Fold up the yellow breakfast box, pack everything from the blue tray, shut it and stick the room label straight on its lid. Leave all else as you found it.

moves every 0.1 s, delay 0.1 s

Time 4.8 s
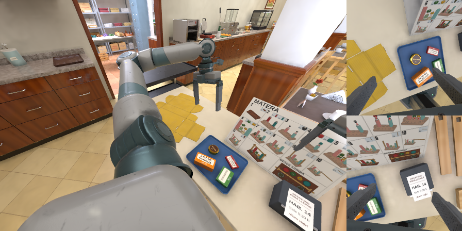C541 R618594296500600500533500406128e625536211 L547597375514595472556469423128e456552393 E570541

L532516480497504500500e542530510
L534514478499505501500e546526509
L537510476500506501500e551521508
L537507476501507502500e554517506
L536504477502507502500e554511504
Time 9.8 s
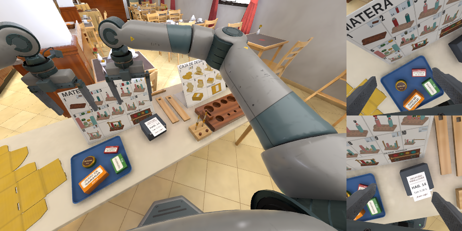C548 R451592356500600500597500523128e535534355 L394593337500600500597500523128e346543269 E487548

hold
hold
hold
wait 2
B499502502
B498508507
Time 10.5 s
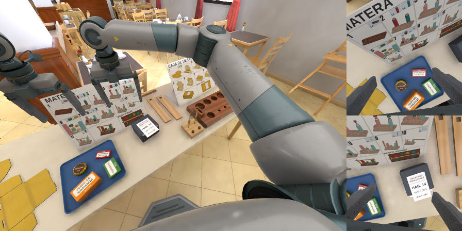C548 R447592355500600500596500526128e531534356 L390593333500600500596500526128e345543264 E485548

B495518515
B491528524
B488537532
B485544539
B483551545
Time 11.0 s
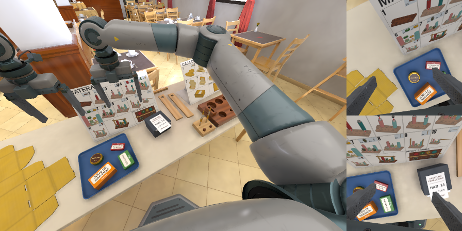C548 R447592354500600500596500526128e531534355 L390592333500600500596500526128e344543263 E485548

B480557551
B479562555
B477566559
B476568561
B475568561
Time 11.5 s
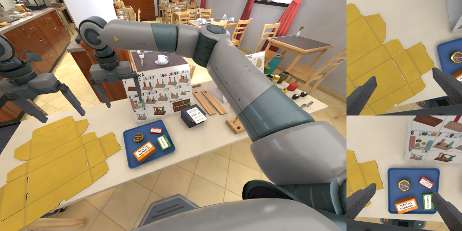C548 R447592354500600500596500526128e531534355 L390593333500600500596500526128e345543263 E485548

B476567560
B477565559
B478562556
B480558551
B483552546
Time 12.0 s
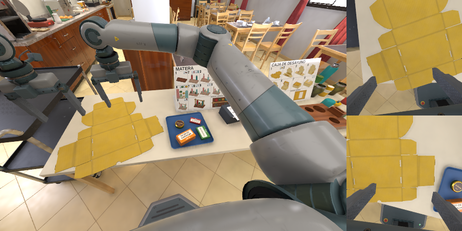C548 R447592355501600500596499526128e532534356 L391593333501600500597500526128e346543264 E485548

B486545540
B488536533
B491528524
B494518516
B497509508
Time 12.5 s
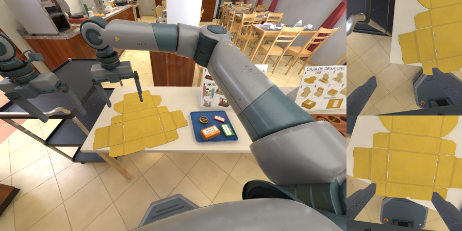C548 R448592355501600500596499526128e533534357 L391593334501600500597499526128e346543265 E485548

hold
hold
hold
hold
hold
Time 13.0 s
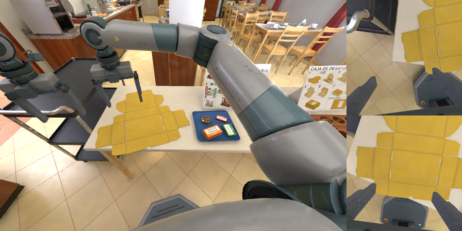C548 R447592355500600500596500526128e531534356 L390593333500600500596500526128e345543264 E485548

hold
hold
hold
R514509512500500501494 L506510512500500500493
R526520524500500501487 L511521524500500500487
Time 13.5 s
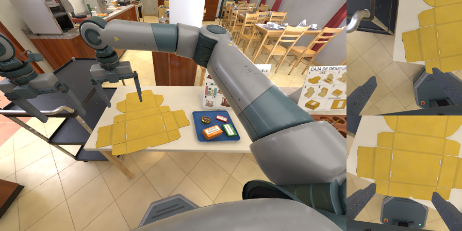C548 R448593356500600500596500526115e532534356 L391594335501600500596500526115e345543265 E485548

R538529536 L516531535500499499500
R543533541499499501494 L519535540501499499493
R544533542 L519536540
R543533540500499501493 L518536539501500499494
R543533540 L518535539501500499500
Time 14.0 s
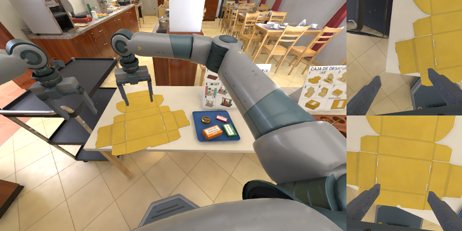C548 R462605370499600499596501527102e547543360 L396606348502600500596499527102e351549277 E485548

R544533540500500501494 L518535540501499499493
R544534542500500501500 L518536541
R544534542500499502494 L518537541501499500493e526518534
R544534542 L518538540e526518531
R543534541500499501493 L517539538502499499494e526517530
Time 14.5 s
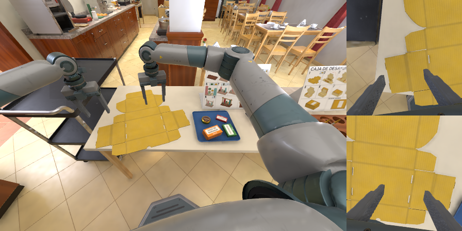C548 R478619386497600499596503528090e562552361 L403621364503600499596497528088e360556290 E485548

R540537540500500501500 L515541535e526520528
R535541539500500501493 L512543531502499499494
R524548534 L510545527
R513554528501500501496 L508544523501500499496
R503552520501499501500 L506542518
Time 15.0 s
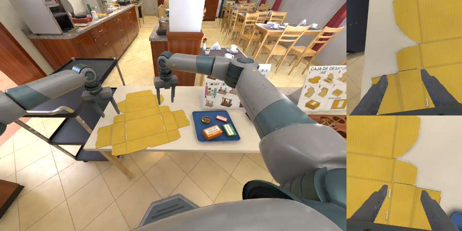C548 R490635401496600498596505528072e567561360 L408638376504600501596496529072e368564299 E485548

R497546514 L503536513
R496530508 L502524508
hold
R499505501
hold
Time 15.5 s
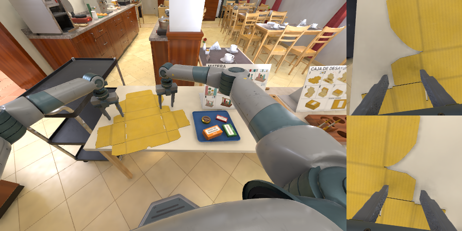C548 R489647405495600498595505529072e564568359 L408647380505600501596495529072e372570301 E485548

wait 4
R500498498 L500499499
L499499499
hold
R501498498
hold
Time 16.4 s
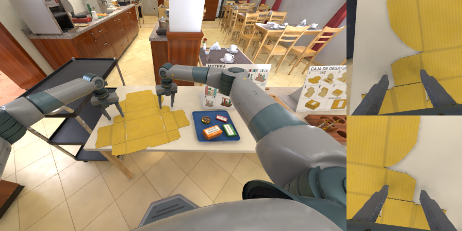C548 R489647405495600499595505529072e564568360 L408647380505600501596495529072e372570301 E485548

hold
hold
R497510498 L503511500
R493520497 L506520501
R488522495 L511521502
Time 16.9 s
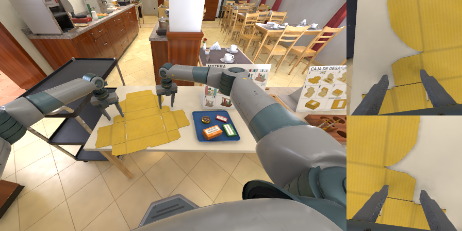C548 R489648405495600499595505529072e563569360 L408649380505600501596495529072e373571301 E485548

R486514495 L513513503
R489500495500500501500 L511500503501500499500
R492493496499500503500 L510494502501500497500
R494486497499500505500 L509487501502500495500
R493478497499500506500 L510478501502500494500e496491499
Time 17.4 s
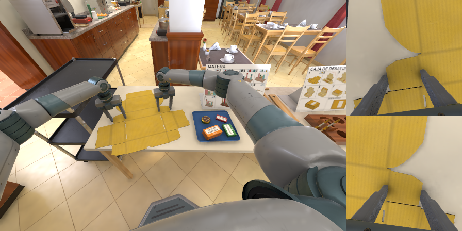C548 R486652404495600498596505529075e561570359 L411652381504600501596496529075e374573302 E485548

R490470495498500507500 L513470502503501493500
R486466494498500509488 L516465503503501492488
R482465493497500511500 L519465504503501490500
R476466491496499513486 L525466506504501487483
R473472490495499514500 L529472507504500486500
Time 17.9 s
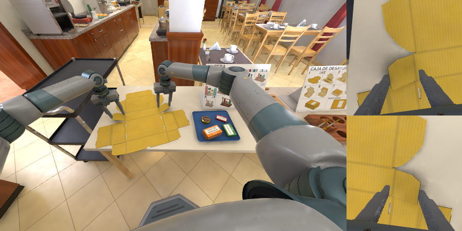C548 R483638404486599497595514528055e564566361 L413639383512599504595487529055e371567302 E485548

R469480489495499514487 L534480509504501485487
R467487488495500514500 L535488509504500485500
R466495488496500514489 L537496509504500485489
R466503488496500514500 L536504509504500485500
R467510489496500514500 L534511509504500486500
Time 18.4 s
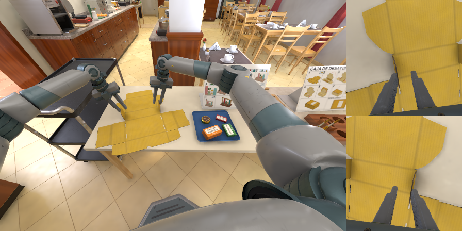C548 R472632400472596491591530528032e563567360 L425632386528596509591471528031e372569302 E485548

R469517489496500513500 L532518508504500487500e507523500
R472524490496500513500 L530524507504500488500
R475526491496500512500 L526526506504500488500
R480528492497500512500 L521528505504500489500
R486529494498500509500 L515528503503500490500
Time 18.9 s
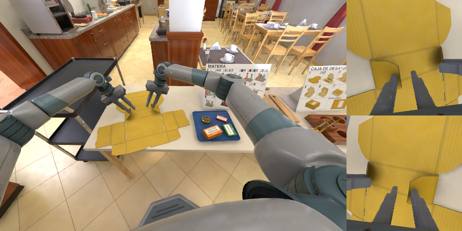C548 R461640396456589486585546526032e562578358 L436640389543589513585455526032e374579300 E485548

R491526496498500507500 L510526502502500493500
R495520498 L506520501
R499510499 L503510500
R503496500501501498500 L499497498500500502500
R507482501502500494500 L494483497498500506500
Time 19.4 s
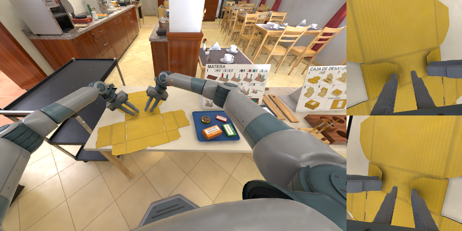C548 R458647396450585485581553525031e561583358 L438647390550585515582448524031e375584301 E485548

R512468502503500491500e500469508 L490469496497500509500e497472507
R517457501503500490506 L486457492497500510507e495466507
R525455490503500490500 L485455478497500510500e486464498
R534461479503500490506 L483461463497500510511
R543471468503500490500 L482471449497500510500
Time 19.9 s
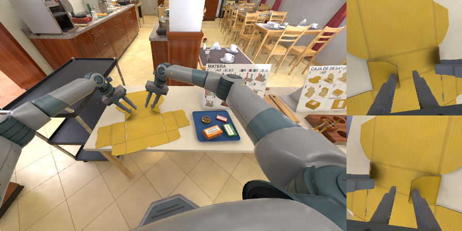C548 R463635394460591488587542526045e565571359 L435635386540591512587458526044e371573299 E485548

R549480461503500489506 L482480441497500511506
R551491457503500489500 L482491436496500510500
R552499455502500489506 L483498434496500510506
R552504454502500490500 L483504433496500510500
R551507454502500490506 L483507433496501510506
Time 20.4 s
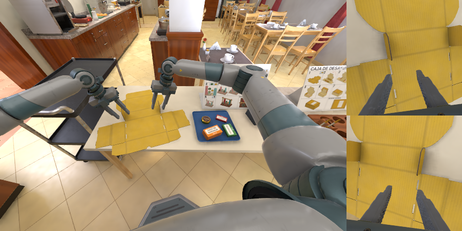C548 R482629380472596493592528528056e583564358 L428629364527596509592471528056e359567287 E485548

R550510453502499490500 L484510433496501510500e479496471
R548515453502499489506 L486515435496501510507e482496474
R541526455502500489500 L491526440495500511500e488504481
R533536459502500489504 L496535448496500511503e495512489
R522540466502500490500 L501540460496500510500e501516498
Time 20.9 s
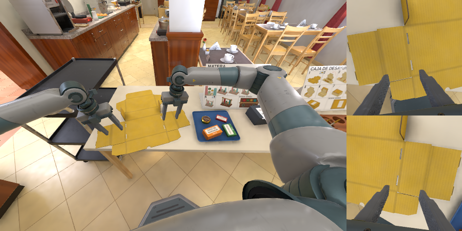C548 R499635363486599496595515528072e594565355 L422635340513599505595486529072e352567277 E485548

R514538475502500492500 L503538472497500508500
R507526484501500494500 L504526484
L503514491
hold
hold
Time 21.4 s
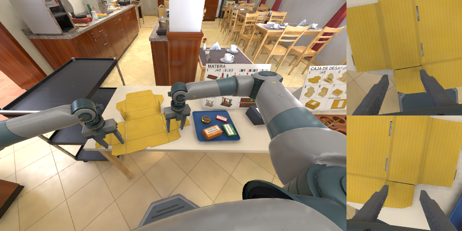C548 R504647355495600498596506529072e592569354 L423647331505600502596495529072e353571278 E485548

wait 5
L500500500
hold
hold
hold
L501499499
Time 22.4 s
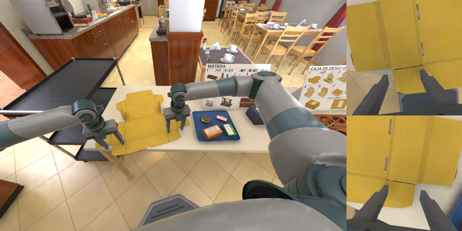C548 R504647355495600498596505529072e592569354 L423647331505600502596495529072e353572278 E485548

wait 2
R497511498 L504511500
R494521497 L507521501
R490522495e487512502 L512521502
R488513495 L514513504
R490500496500500501500 L512500503500500499500
R492493497500499503500 L510494502501501497500
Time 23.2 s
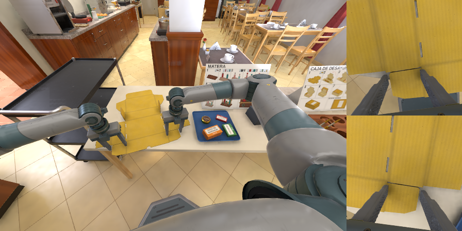C548 R501652354496600498596505528073e588572355 L425652332503600501596496529073e355575281 E485548

R494486498499499505500 L509487502501500495500
R493478497499500506500 L509479502502500494500
R490471495498500508500 L512471502503500492500
R486467494498500509487 L515467503503501491488
R482465493497500511500 L519465504503501489500
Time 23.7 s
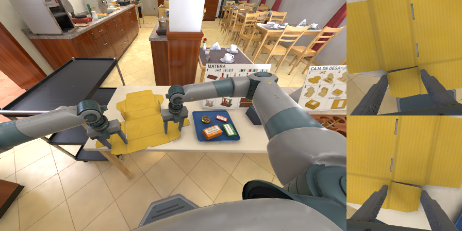C548 R500646354492600498596508528075e590568355 L427646332507600502595492530074e354572279 E485548

R476466491496499514484 L525466506504501487484
R473472490495499515500 L528472507504500486500
R469480489495499516487 L533480509505500484487e498499497
R467487489495500516500 L535487509505500484500e500505498
R465495488495500515489 L536496510504500484488
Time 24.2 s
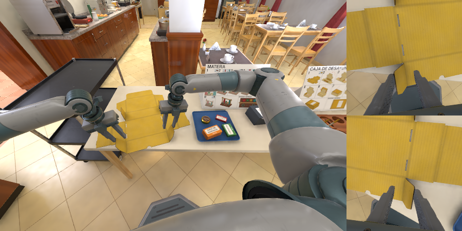C548 R492633352479598494593522528043e591566356 L434633335520598507593479529043e353569280 E485548

R466503489495500514500 L536504510504500485500
R467510489496500514500 L534511509504500486500
R469517489496500513500 L532519508505500487500
R471524490496500513500 L530524508504500487500
R475526491497500513500e500529493 L526525507504500488500
